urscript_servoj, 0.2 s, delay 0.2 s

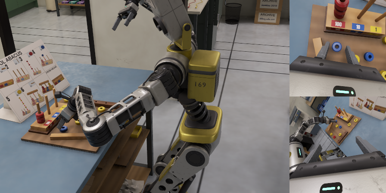R joints 80 75 -44 96 -47 88 -12, 408 -279 357, 20 79 -58, 77 -49 -40, 110. L joints 62 55 -73 115 -136 69 56, 510 209 56, 58 -6 -81, -11 -99 0, 51. Torso joints 376. Base. Camera -242 1321 885, 28 -83 -48, -95 -30 -3
servoj([1.3881, 1.3056, -0.7616, 1.6815, -0.8220, 1.5398, -0.2063]) # right
rq_move(0) # right
servoj([1.0802, 0.9565, -1.2706, 1.9993, -2.3691, 1.2081, 0.9780]) # left
rq_move(137) # left
set_torso([0.376])
set_base([0.000, 0.000, 0.0000])

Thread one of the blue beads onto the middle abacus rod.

servoj([1.3887, 1.3045, -0.7620, 1.6810, -0.8228, 1.5401, -0.2059]) # right
servoj([1.0651, 0.9470, -1.2773, 1.9814, -2.3875, 1.1920, 0.9797]) # left
set_base([0.000, 0.000, 0.0001])
